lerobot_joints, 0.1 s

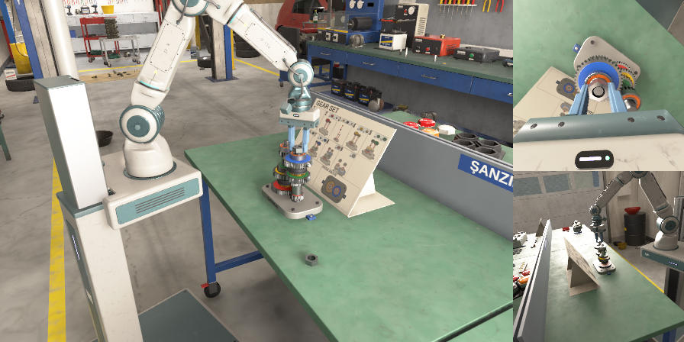R joints 39 23 -5 109 3 48 -68, 403 -319 209, 0 0 -100, -38 93 0, 31. Torso joints 600. Base. Camera -401 -1052 644, 59 68 -43, 75 -66 -2
{"j1.pos": 38.7, "j2.pos": 22.6, "j3.pos": -5.1, "j4.pos": 109.0, "j5.pos": 2.6, "j6.pos": 48.3, "j7.pos": -67.5, "grip.pos": 28, "t1.pos": 599.9, "forward.pos": 0.0, "left.pos": 0.0, "turn_left.pos": 0.0}

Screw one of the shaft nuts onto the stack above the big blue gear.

{"j1.pos": 34.2, "j2.pos": 23.0, "j3.pos": -10.9, "j4.pos": 108.9, "j5.pos": 5.5, "j6.pos": 48.5, "j7.pos": -43.7, "grip.pos": 18, "t1.pos": 599.9, "forward.pos": 0.0, "left.pos": 0.0, "turn_left.pos": 0.0}
